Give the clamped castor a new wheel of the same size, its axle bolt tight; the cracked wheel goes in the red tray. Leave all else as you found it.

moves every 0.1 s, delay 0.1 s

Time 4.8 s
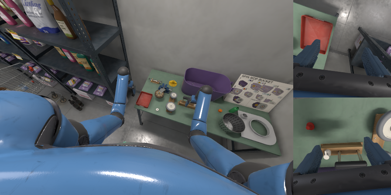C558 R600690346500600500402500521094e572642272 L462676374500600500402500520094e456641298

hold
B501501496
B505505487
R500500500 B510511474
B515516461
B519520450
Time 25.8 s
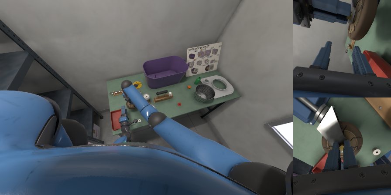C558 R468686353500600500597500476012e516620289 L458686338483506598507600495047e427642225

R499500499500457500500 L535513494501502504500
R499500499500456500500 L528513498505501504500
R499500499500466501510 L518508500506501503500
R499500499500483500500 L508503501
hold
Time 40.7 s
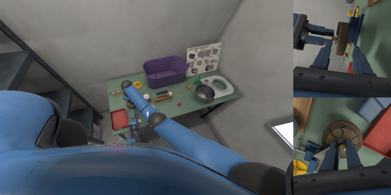C558 R468686352500600500429500429022e516621289 L472692336486500599500600500047e427646239

R500499500500550500500
R500500500500550500500
R500500500500549500500
R500499500500549500500
R500499500500549500500
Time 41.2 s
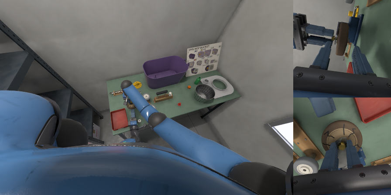C558 R468686353500600500401500517022e516620289 L472692336486500599500600500047e427646239

R500500500500550500500
R500500500500550500500
R500500500500546501500
R500500499500529501500
R500500499500510500500
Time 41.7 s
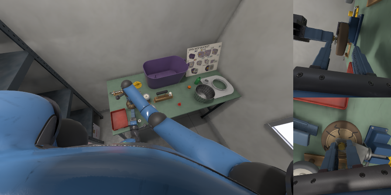C558 R468686352500600500445500583022e516621289 L472692336486500599500600500047e428646239

hold
R500500500500500500478
hold
hold
hold
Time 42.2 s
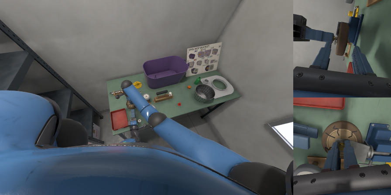C558 R468686352500600500446500584012e516621289 L472692336486500599500600500047e427646239

R500499501500496500500
R500499501500476500500
R500499501501456500500
R500499501501448500500
R500499501500446500500
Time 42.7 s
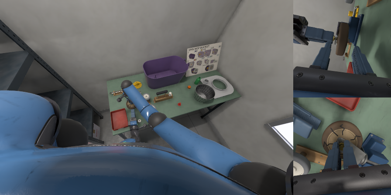C558 R468686352500600500410500543012e516621289 L472692336486500599500600500047e428646239

R500499501500446500500
R500499501500446500500
R500499501500446500500
R500499501500446500500
R499499501501446500500
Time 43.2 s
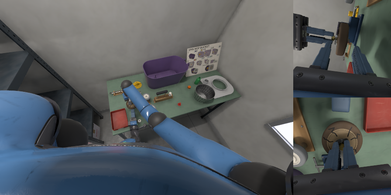C558 R468686352500600499417500444012e516620289 L472692336486500599500600500047e427646239

R499499501500446501500
R499499501500446501500
R499499501501446500500
R499499501501446500500
R499499500500446500500
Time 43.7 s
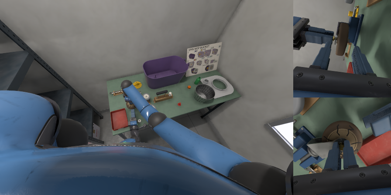C558 R468686352500600500505500400012e516620289 L472692336486500599500600500047e427646239

R499499500500446500500
R499499500500445501500
R499499500500445501500
R499499500500446500500
R499499500500446500500
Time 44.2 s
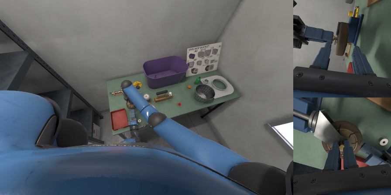C558 R468686352500600500589500454012e516620289 L472692336486500599500600500047e427646239

R499499500500446501500
R500499500500446500500
R500499500500450500500
R500498500500469500500
R500497500
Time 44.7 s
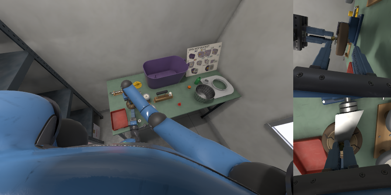C558 R468685353500600500592500540012e516620289 L472692336486500599500600500047e428646239

hold
R500499499
hold
hold
R500494500 L498499507
R500488500 L495500515
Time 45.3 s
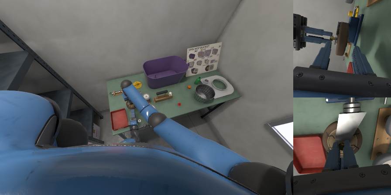C558 R468684352500600500591500541012e516621289 L472692337486500599500600500047e428646239

R500483500 L494500518
R501480500 L495500518
R500480500 L496500516
R500483500 L497500512
R500490500 L498499506
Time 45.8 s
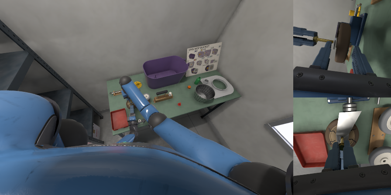C558 R468674352500600500591500541012e516621289 L469692346486500599500600500047e435648237

hold
hold
L500500500500500500460
L500500500500500500460
L500500500501500500460
L500500500501500500460
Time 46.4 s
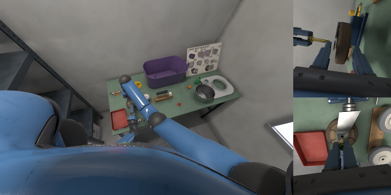C558 R468673353500600500591500540012e516620289 L469692346486500599500600500036e436648237

L500500500500500500471
hold
hold
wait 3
L501499496
L503499491
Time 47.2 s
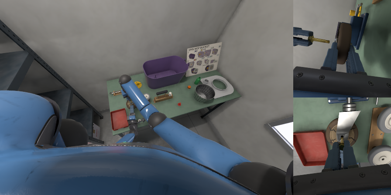C558 R468673353500600500591500540012e516620289 L469692346486500599500600500023e435647237

L504499486
L506499481
L508499474
L508498471500500500500
L506498473498500500500
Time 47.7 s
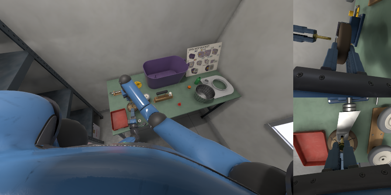C558 R468673353500600500591500540012e516620289 L472692336486500599500600500023e426646240

L502499478496501499500
L497499485493500498500
L491498490490499498500
L485496494487498498500
L481495496486496497500
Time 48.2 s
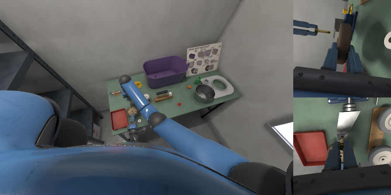C558 R468673352500600500591500540012e516620289 L471692326485515598503599485023e415642240

L478494498485494497500
L476494499485494497500
L474493500485494497500
L473493500486493497500
L473493500486493496500
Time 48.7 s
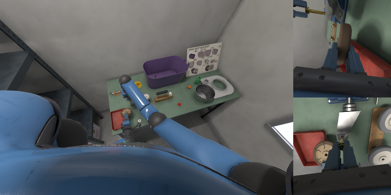C558 R468673352500600500591500540012e516620289 L457689325477544587512590457023e417636221

L473493500487494496500
L475493499488494497500
L479494499490495498500
L482495500492496498500
L486496500494497498500
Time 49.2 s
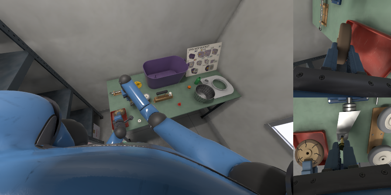C558 R468673353500600500591500540012e516620289 L444686325472564571524577440023e438636208

L492497500
hold
hold
L500500499500500500500
hold
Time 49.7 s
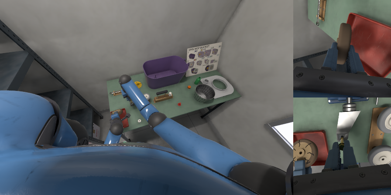C558 R468673353500600500591500540012e516620289 L441685325472568568526574438023e442636207

hold
L501507500
L500515500
L500519500
L500519500
